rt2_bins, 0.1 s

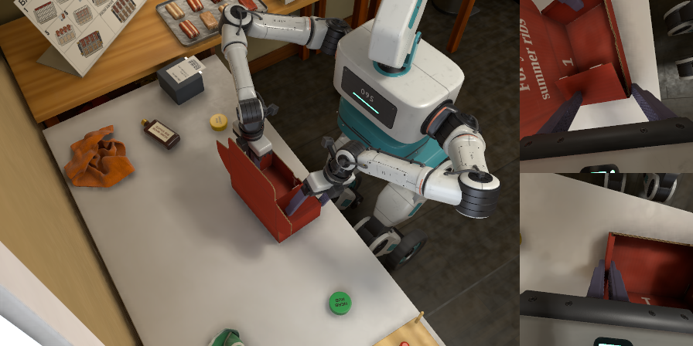R 450 -135 49, 0 -1 -100, 3 100 -1, 8. L 432 83 80, 31 -23 -92, -92 16 -35, 104. Base. Camera 959 613 1388, -32 -45 -84, -78 62 -3

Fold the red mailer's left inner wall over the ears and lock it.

0 128 128 128 128 128 128 255 128 127 127 133 132 118 48 128 128 128
